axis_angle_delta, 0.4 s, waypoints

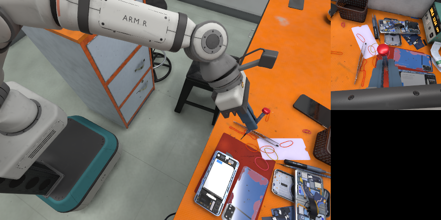R 322 -752 140, -13 -74 -66, -96 -8 28, 8. Camera 78 -651 516, 41 23 -88, 48 -88 -1

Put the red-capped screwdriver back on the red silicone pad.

position: 0.4 -0.4 -2.5; rotation: 0.33 0.81 0.49 33.6; gripper: 0.0
